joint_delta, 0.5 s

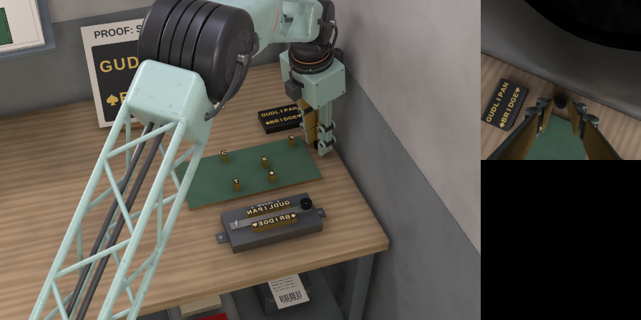R joints -11 54 68 -6 51 36, 1033 173 31, 15 -5 -99, -36 -93 0, 36. Torso joints 17. Base. Camera 30 -366 1077, 57 43 -70, 59 -81 -1

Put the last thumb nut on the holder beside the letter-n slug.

R500499502500497500464 B500500500
